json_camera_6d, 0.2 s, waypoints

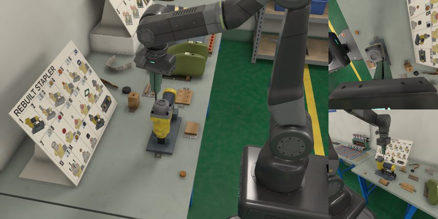R -26 -67 1131, -1 78 62, -91 -26 31, 3. Base. Camera 1673, 1 -78 -62
{"arm": {"position": [-0.026, -0.067, 1.131], "rotation": [-0.410, 0.564, -0.717, -0.912, -0.265, 0.313], "gripper": 0.003}, "base": [0.000, 0.000, 0.000]}

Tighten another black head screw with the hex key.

{"arm": {"position": [-0.026, -0.067, 1.131], "rotation": [-0.963, 0.162, -0.215, -0.269, -0.602, 0.752], "gripper": 0.000}, "base": [0.000, 0.000, 0.000]}
